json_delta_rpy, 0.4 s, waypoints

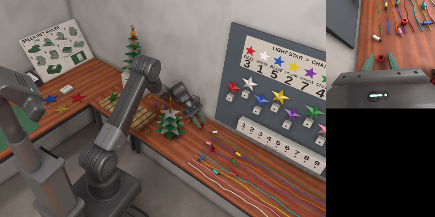R 635 -201 28, -11 -70 -71, -99 15 0, 40. Base. Camera -365 -581 1112, 62 39 -68, 53 -85 0

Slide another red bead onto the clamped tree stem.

{"arm": {"position": {"x": 0.1, "y": -0.5, "z": -8.8}, "rotation": {"roll": 0.4, "pitch": 0.3, "yaw": 0.0}}, "base": {"forward": 0.1, "left": 0.1, "turn_left": 0.0}}
